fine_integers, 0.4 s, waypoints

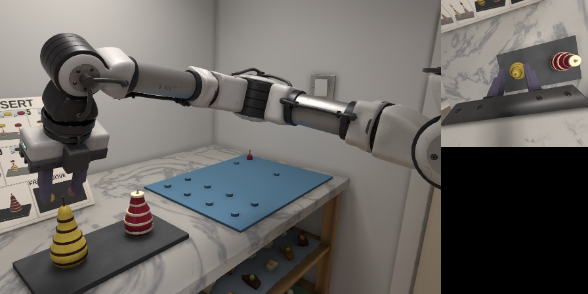R 701 383 146, 43 3 -90, 5 -100 0, 38. Base. Camera 174 530 352, 70 -67 -25, -69 -72 2
70127,38279,14566,-30472,-806,-6883,3808,0,0,0

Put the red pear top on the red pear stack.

71135,34502,20069,-30471,-799,-6876,3808,-2,4,0
